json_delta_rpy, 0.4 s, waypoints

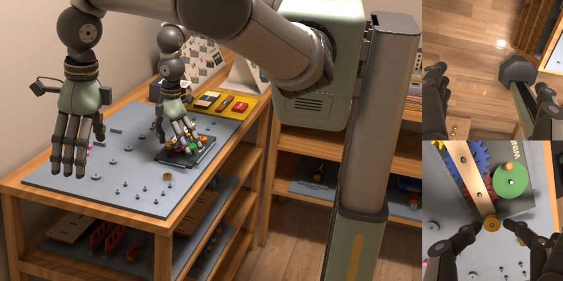R 442 -189 79, 0 0 -100, -91 42 0, 31, tips 0 -26 145, 23 101 131, 0 23 147, -23 95 136. L 447 392 326, 0 0 -100, 0 -100 0, 126, tips 0 76 145, 23 -74 147, 0 -74 147, -23 -74 147. Base. Camera 48 1259 806, 16 -89 -43, -98 -21 6

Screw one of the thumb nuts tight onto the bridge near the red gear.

{"right": {"position": {"x": -0.8, "y": -0.9, "z": 0.7}, "rotation": {"roll": 0.0, "pitch": 0.2, "yaw": 53.8}, "thumb": {"thumb_x": 0.0, "thumb_y": -0.3, "thumb_z": 0.0}, "index": {"index_x": 0.0, "index_y": 1.2, "index_z": -1.1}, "middle": {"middle_x": 0.0, "middle_y": -0.6, "middle_z": -0.1}, "ring": {"ring_x": 0.0, "ring_y": 6.5, "ring_z": -5.4}}, "left": {"position": {"x": -0.1, "y": 0.4, "z": -0.2}, "rotation": {"roll": 0.0, "pitch": 0.1, "yaw": 0.0}}, "base": {"forward": 0.0, "left": -0.1, "turn_left": 0.0}}
